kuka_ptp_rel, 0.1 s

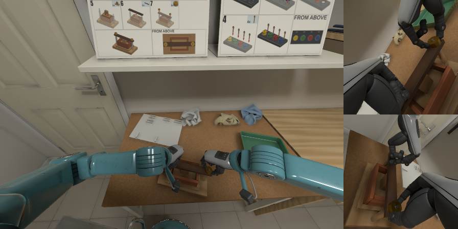R joints 64 53 -83 132 48 -54 25, 358 -101 143, 0 0 -100, 53 85 0, 12, tips 16 27 125, 15 64 125, 7 44 73. L joints 43 29 -69 133 15 -92 56, 359 39 136, 0 -1 -100, -92 40 -1, 0, tips 21 -44 80, 19 -37 119, 6 -44 75. Torso joints 325. Base. Head 11 43. Camera 143 15 626, 72 13 -68, 18 -98 0

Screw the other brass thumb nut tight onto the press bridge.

R: PTP_REL {A1 0.01, A2 0.01, A3 -0.01, A4 -0.06, A5 0.06, A6 0.05, A7 -0.06}
R: GRIP(19.5)
R: SET_thumb({thumb_x -0.6, thumb_y -1.4, thumb_z 0.0})
R: SET_index({index_x 0.5, index_y 1.2, index_z 0.0})
L: PTP_REL {A1 0.02, A2 -0.03, A3 0.01, A4 -0.06, A5 0.03, A6 0.01, A7 -0.02}
